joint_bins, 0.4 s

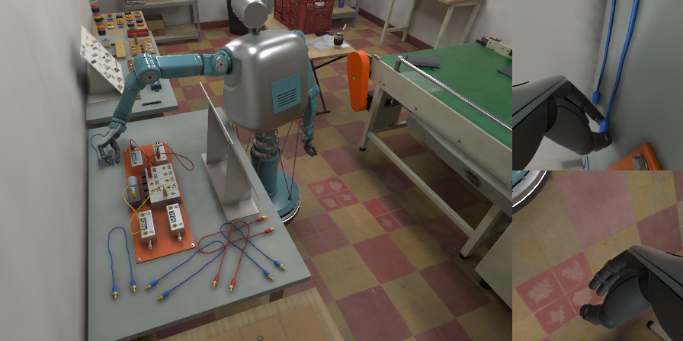R joints -11 14 0 33 -1 -18 2, -21 -416 363, -68 -22 -70, 73 -11 -67, 25, tips 15 27 124, 21 67 125, 4 67 126. L joints -12 106 -43 84 -119 66 -89, 139 770 812, -70 12 -70, -7 -99 -10, 5, tips 12 -31 124, 16 -58 126, 6 -44 74. Torso joints 230. Base. Camera -1139 1018 1795, 57 -48 -67, -63 -78 2

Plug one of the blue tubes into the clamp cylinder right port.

129 128 128 126 129 129 127 67 128 128 128 128 128 128 128 128 128 130 134 124 132 132 126 129 1 128 121 125 129 136 124 128 128 126 128 128 128 128
